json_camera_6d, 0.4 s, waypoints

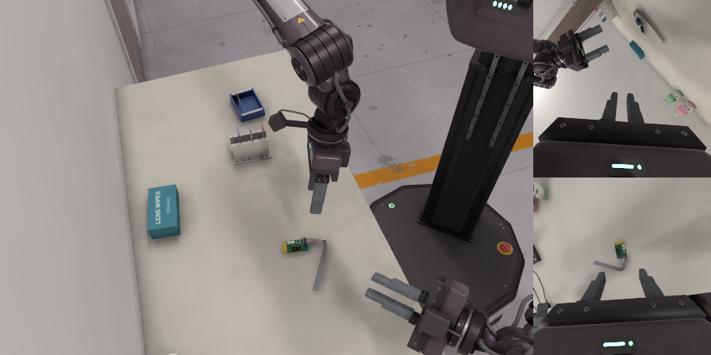R 90 34 907, -9 82 57, 2 -57 82, 60. L 172 171 758, -85 -37 37, -32 93 18, 16. Camera 850, -7 -63 -77
{"right": {"position": [0.090, 0.034, 0.907], "rotation": [-0.996, -0.085, -0.035, 0.020, -0.573, 0.820], "gripper": 0.060}, "left": {"position": [0.172, 0.171, 0.758], "rotation": [0.414, -0.037, 0.910, -0.322, 0.929, 0.184], "gripper": 0.016}}

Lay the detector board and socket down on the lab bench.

{"done": true}
